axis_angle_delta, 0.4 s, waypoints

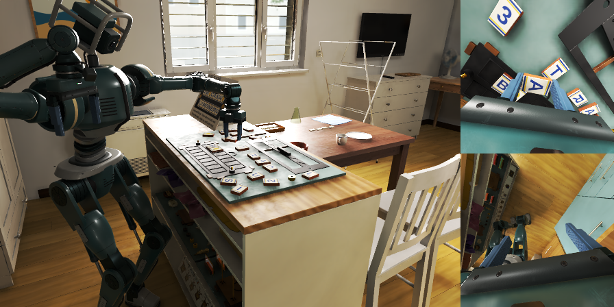R 301 -361 297, 0 0 -100, 0 -100 0, 110. L 451 340 71, 0 0 -100, 99 -15 0, 55. Base. Camera 966 -964 522, -35 87 -36, 93 37 0

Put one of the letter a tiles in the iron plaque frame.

right position: 0.0 0.0 0.0
left position: 0.0 -7.8 0.0; rotation: 0.00 0.00 1.00 39.4; gripper: 4.9
base: 0.0 0.0 0.0
